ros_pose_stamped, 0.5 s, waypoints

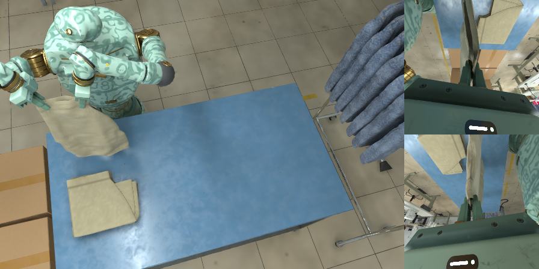R 373 -180 506, 21 41 -89, -98 8 -19, 6. L 388 -60 494, 12 -32 -94, 98 -13 17, 6. Base. Camera 1048 144 1497, -39 16 -91, 28 96 6
right_pose: {position: {x: 0.3729, y: -0.1801, z: 0.5062}, orientation: {x: -0.672, y: 0.702, z: 0.076, w: 0.224}}
right_gripper: {position: 0.0061}
left_pose: {position: {x: 0.3883, y: -0.0597, z: 0.4941}, orientation: {x: 0.748, y: 0.640, z: -0.060, w: 0.164}}
left_gripper: {position: 0.0063}
base: {forward: 0.0000, left: 0.0000, turn_left: 0.000}

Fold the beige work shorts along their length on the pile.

right_pose: {position: {x: 0.3877, y: -0.1802, z: 0.4984}, orientation: {x: -0.672, y: 0.702, z: 0.076, w: 0.223}}
right_gripper: {position: 0.0062}
left_pose: {position: {x: 0.4026, y: -0.0601, z: 0.4863}, orientation: {x: 0.749, y: 0.640, z: -0.061, w: 0.164}}
left_gripper: {position: 0.0064}
